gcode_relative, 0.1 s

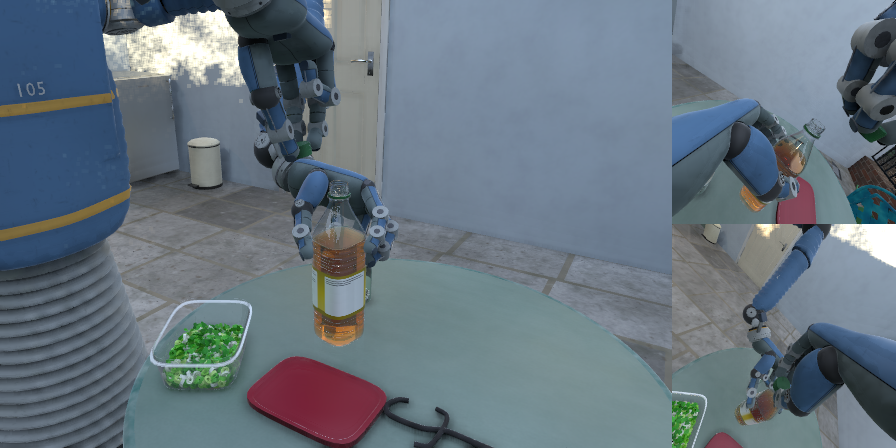R 711 78 1073, 17 8 -98, -18 98 5, 25, tips 26 47 198, 42 98 199, 10 98 199, -18 69 90. L 765 116 895, 45 -77 -45, -86 -50 0, 76, tips 26 -23 198, 41 -124 200, 10 -125 199, -19 -69 90. Camera 1162 -536 1233, -49 79 -36, 85 53 1

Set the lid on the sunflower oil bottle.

T1 G91 G1 X10.9 Y5.5 Z-4.1 A0.0 B0.0 C0.0 S10.8
T2 G91 G1 X0.0 Y0.2 Z-4.5 A0.0 B0.0 C0.0 S61.3
